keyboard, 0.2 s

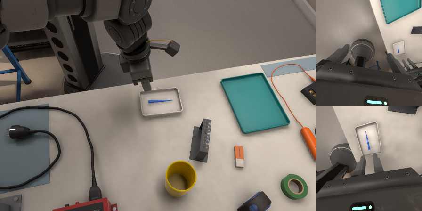R -7 547 396, 18 98 2, 15 0 -99, 22. L 202 382 614, 0 100 0, -42 0 -91, 110. Camera 661, 4 86 51, 100 -5 0

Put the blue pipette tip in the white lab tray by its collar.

R> r4
